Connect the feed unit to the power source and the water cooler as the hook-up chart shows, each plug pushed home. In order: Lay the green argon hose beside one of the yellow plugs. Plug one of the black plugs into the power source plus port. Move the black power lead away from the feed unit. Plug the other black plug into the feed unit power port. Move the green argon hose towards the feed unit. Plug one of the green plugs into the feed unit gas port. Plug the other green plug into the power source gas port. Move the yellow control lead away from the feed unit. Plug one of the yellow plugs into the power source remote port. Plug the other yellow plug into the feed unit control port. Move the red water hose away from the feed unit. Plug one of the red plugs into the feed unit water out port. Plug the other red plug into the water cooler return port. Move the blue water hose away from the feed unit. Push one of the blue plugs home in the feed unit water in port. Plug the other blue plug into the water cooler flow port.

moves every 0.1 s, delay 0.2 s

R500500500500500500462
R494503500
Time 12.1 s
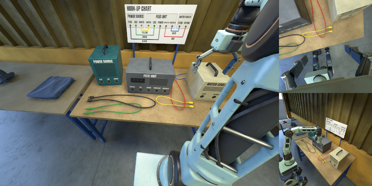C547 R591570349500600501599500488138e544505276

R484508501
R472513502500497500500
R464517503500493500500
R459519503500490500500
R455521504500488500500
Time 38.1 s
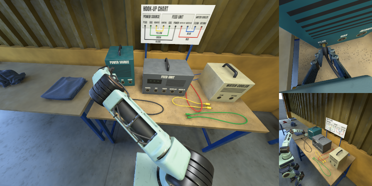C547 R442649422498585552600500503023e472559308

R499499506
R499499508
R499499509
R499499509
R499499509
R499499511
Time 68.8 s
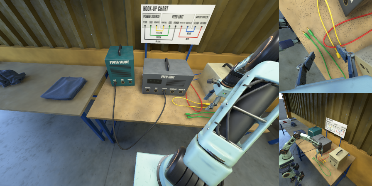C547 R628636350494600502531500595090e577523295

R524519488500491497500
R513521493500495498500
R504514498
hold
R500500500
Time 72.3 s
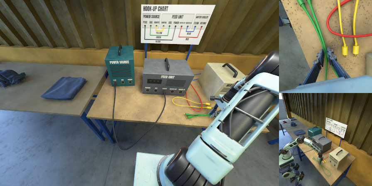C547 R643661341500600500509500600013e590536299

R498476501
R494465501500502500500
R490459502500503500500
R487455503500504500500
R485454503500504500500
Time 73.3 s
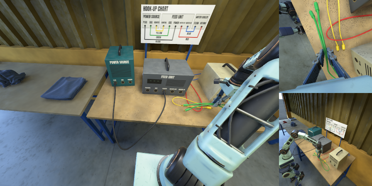C547 R628624345500600500520500598013e571517289

R454485509500506501500
R453492509500506500500
R452495509500506500500
R451496510500506501500
R452497510500506501500
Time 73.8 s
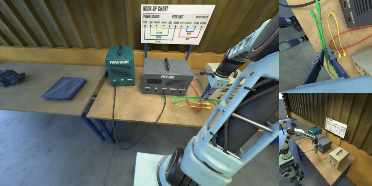C547 R606617349501600500530499596013e560511285

R452498509500506501500
R452497509500506501500
R452497509500506501500
R451497510500506500500
R452499510500507500500
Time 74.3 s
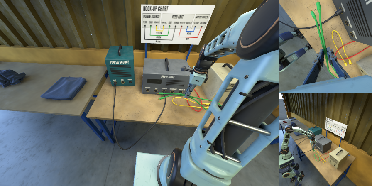C547 R579615355500600500540500592013e550507282

R451500511501507501500
R452503512501506501500
R453505513500506501500
R454508515500506501500
R454510516501507501500
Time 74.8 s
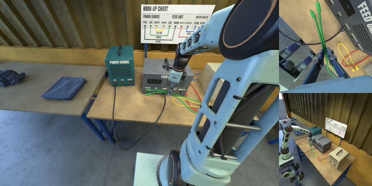C547 R553616361501600500551500586013e543507283

R455513516501507501500
R457515517501506500500
R458517518501505500500
R457518518501506501500
R459519518501506501500
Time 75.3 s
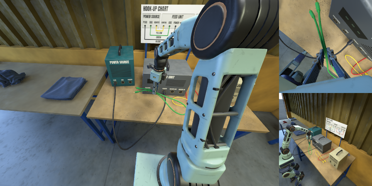C547 R528623371500600499561500579013e537511293

R460520518501505500500
R462523518501505500500
R464527517501505501500
R472534514501505501500
R482540510501504501500
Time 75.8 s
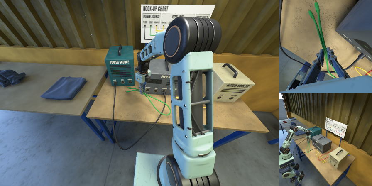C547 R507635381500600499568500573013e529520307

R495541501501504501500
R505538493501503500500
R511529487501502500500
R512521487
R509511492501501500500
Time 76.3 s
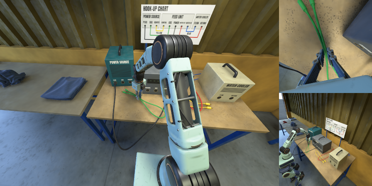C547 R502656383500600499573500569013e523530318

hold
hold
R500500500
R500501500500500500540
R500500500500500500540
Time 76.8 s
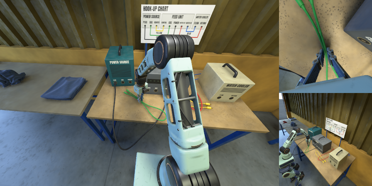C547 R505660380500600500574500568013e524530318

R500500500500500500540
R500500500500500500540
R500500500500500500537
hold
hold
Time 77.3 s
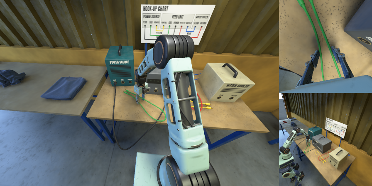C547 R505660380500600500574500568054e524530318

hold
hold
hold
R500499500
R500491500
R500482500
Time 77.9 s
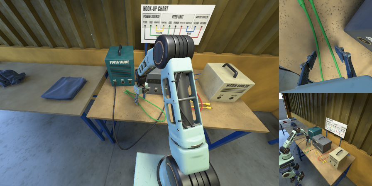C547 R505660380500600500574500568076e524530318

R500472500
R500466500500500500460
R499467502500500500460
R496474505500500501460
R486482514503500503460
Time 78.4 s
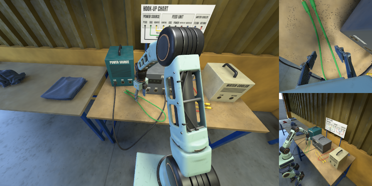C547 R504645380500600501574500568069e526524312

R477487524506500506471
R470494531509500509500
R467501536512501511500
R465505536513501512500
R465508535513500512500
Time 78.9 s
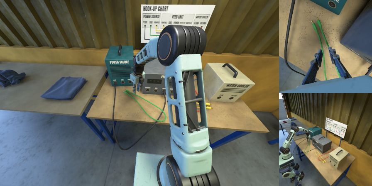C547 R494639391490599511574500568027e526524312

R468510534512500511500
R473513530509501509500
R479517521506500507500
R487519513504500504500
R494512506
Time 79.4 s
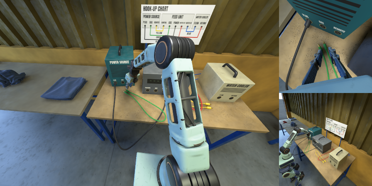C547 R478644409473591530574500567027e526532320

R498505501
hold
hold
R498507502498494497496
R497514503496489495500e494518513
